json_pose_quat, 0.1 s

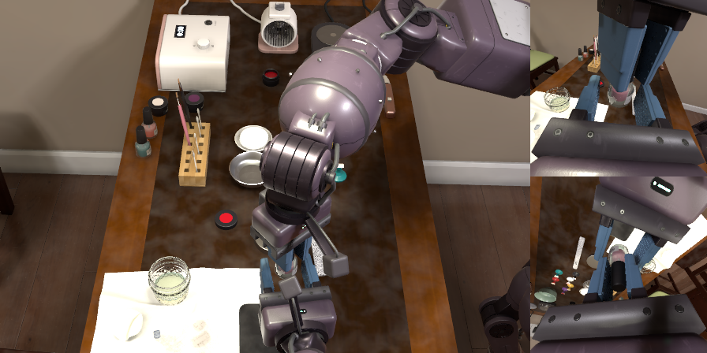R 767 167 255, 1 -2 -100, 74 67 -1, 20. L 768 170 215, 18 -98 0, -98 -18 -2, 48. Camera 806 760 1047, 0 -68 -73, -100 -2 2
{"right": {"position": [0.767, 0.167, 0.255], "rotation": [0.009, 0.408, 0.913, -0.009], "gripper": 0.020}, "left": {"position": [0.768, 0.170, 0.215], "rotation": [0.447, 0.541, -0.457, 0.547], "gripper": 0.048}}

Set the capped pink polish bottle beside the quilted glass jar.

{"right": {"position": [0.766, 0.167, 0.257], "rotation": [0.009, 0.406, 0.914, -0.009], "gripper": 0.000}, "left": {"position": [0.768, 0.169, 0.215], "rotation": [0.446, 0.542, -0.456, 0.548], "gripper": 0.050}}
